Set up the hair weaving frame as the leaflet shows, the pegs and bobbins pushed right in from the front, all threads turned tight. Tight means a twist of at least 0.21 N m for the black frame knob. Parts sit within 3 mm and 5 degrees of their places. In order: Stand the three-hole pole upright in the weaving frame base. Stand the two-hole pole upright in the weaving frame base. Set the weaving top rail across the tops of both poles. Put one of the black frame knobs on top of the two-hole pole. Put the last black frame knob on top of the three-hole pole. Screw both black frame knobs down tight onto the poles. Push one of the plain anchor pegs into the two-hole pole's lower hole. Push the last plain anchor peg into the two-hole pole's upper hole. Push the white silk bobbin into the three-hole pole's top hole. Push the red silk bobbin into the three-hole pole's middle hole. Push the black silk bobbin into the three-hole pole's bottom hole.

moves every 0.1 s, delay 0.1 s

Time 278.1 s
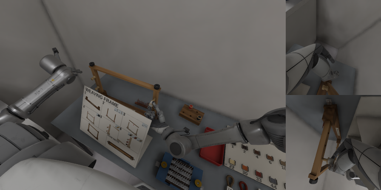C547 R512627355472448581443577530008t516533634i517566636m507548570r489546563e603579295 L399624418542557570582443497018t515473634i516425635m506454579r489456571e372599299 E527548

R506499510
R507499511
R506499509
R504499506
R503499503
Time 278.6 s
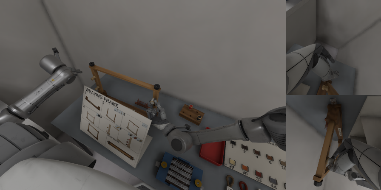C547 R514627360472448581443577530008t516533634i517566636m507548570r489546563e604578295 L399624418542557570582443497018t515473634i516425635m506454579r489456571e372599299 E527548

Re498495503
hold
Rt501506499i501494498
Rt501507498i501492497
Rt501509497i501491497m500500499r500501499
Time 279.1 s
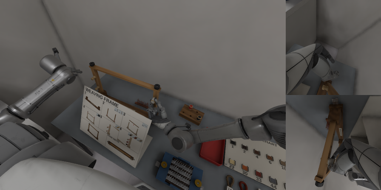C547 R515627361472448581443577530008t516533634i517566636m507548570r489546563e603576296 L399624418542557570582443497018t515473634i516425635m506454579r489456571e372599299 E527548

Rt501510497i501490497m500500498r500501498
Rt501508498i501492498r500500499
Rt500503500i500498500m500500501r500499500
Rt500499500i500501500r500499501
Rr500500501
Rt500499500i500501500
Rt500499500i500501500
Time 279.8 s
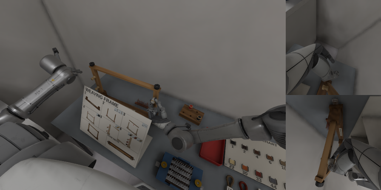C547 R515627361472448581443577530010t515532634i517567635m507548570r489546562e603576296 L399624418542557570582443497018t515473634i516425635m506454579r489456571e372599299 E527548

Rt499497500i500503500
Rt499494500i500507500m500500502r500499503
Rt499494500i500508500m500499505r500499505
Rm500500505r500499506
R500499498m500500506r500499505
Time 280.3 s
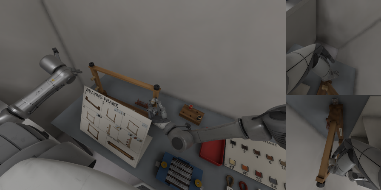C547 R515627361472448581443577530019t515526634i517574636m507548573r489545565e603576296 L399624418542557570582443497018t515473634i516425635m506454579r489456571e372599299 E527548

R502502494m500500505r500499504
R504505489m500500502
R507510482m500500502
R510512478499500500500
R518505481492504502500
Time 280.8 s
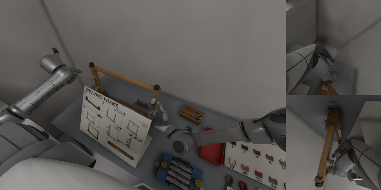C547 R517630357472448581443577530022t514524634i517577636m507547579r489544571e605579294 L399624418543557570582442497018t515473634i516425635m506454579r489456571e372599299 E527548

R526497488483508504500e524485490
R535492499476511506500e528470491
R540492507472512508500e530461490
R545497511471511511500e530462486
R548505512471509514500e530469480
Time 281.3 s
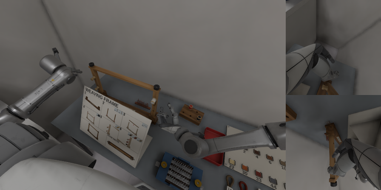C547 R533631354489477597440579512022t514524634i517577636m507547580r489544571e618569288 L399624418543557570582443497018t515473634i516425635m506454579r489456571e372599299 E527548

R549511513473508517500
R548515514475507518500
R548520516476506520500
R548524518476505521500
R548529517478505523500
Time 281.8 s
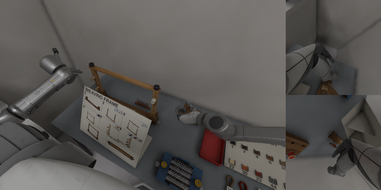C547 R559640362503526596417554487022t514524634i517577636m507547580r489544571e634565271 L399624418543557570582442497018t515473634i516425635m506454579r489456571e372599299 E527548

R546532514481507525500
R541534511485509525500
R532533510489509524500
R518527512494507516500
R506519513498504507500
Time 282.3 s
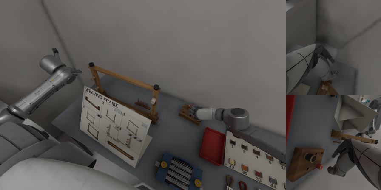C547 R581658369494556582401507489022t514524634i517577636m507547580r489544571e630595255 L398624418543557570582443497018t515473634i516425635m506454579r489456571e371599299 E527548

R500510510
R499503504
R500500500
hold
hold
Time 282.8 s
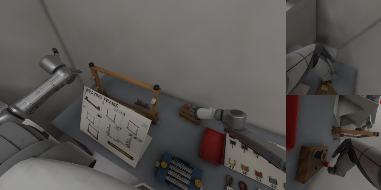C547 R584664373494558582400500492022t514524634i517577636m507547580r489544571e625600258 L398624418542557570582443497018t515473634i516425635m506454579r489456571e372599299 E527548

hold
hold
hold
R500499499500500501500
R499499499
hold
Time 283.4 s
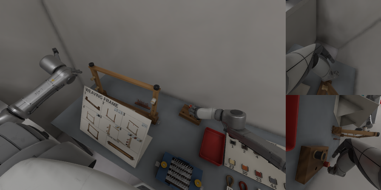C547 R583664373494558582400500492022t514524634i517577636m507547580r489544571e625601258 L398624418542557570582443497018t515473634i516425635m506454579r489456571e372599299 E527548

hold
hold
R499504505
R498508512501500499500
R497510515
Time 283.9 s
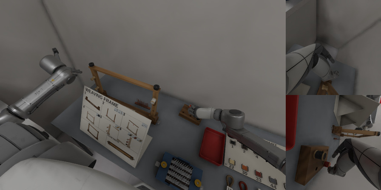C547 R583666376493557582400499492022t514524634i517577636m507547580r489544571e623601259 L398624418542557570582443497018t515473634i516425635m506454579r489456571e371599299 E527548

R498510514
R499507511
R499504508500501500500
R500502503
R500500500
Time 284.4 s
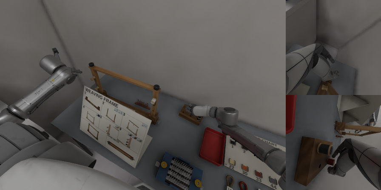C547 R582670382494557582400500493022t514524634i517577636m507547580r489544571e616604266 L398624418542557570582443497018t515473634i516425635m506454579r489456571e372599299 E527548

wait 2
Rt500501500i499498500
R500500499t501504500i500495500
Rt501508500i500492500
Rt501510501i500493500
R501499498t501508501i500495500
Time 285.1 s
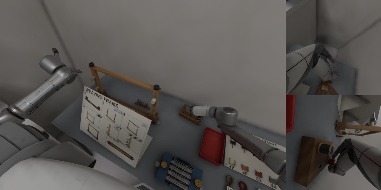C547 R582671382494557582400500493013t515530634i517571636m507547580r489544571e615605267 L398624418542557570582443497018t515473634i516425635m506454579r489456571e372599299 E527548

Rt500503500i500495500
Rt500502499i500496499
R500498499t500507497i501491497m500500498r500500498
Rt501513496i502488496m500500496r500500497
Rt501514496i502488496r500500497
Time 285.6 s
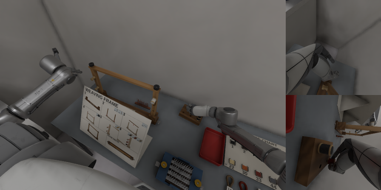C547 R582670382494557582400500493008t516533634i517567635m507548579r489544570e615605267 L398624418542557570582443497018t515473634i516425635m506454579r489456571e372599299 E527548

Rt501514496m500500497r500500497
Rt501513496m500500497r500500497
Rt501513496m500500497r500500497
Rt501513496m500500497r500500497
R500497498t501513496m500500497r500501497
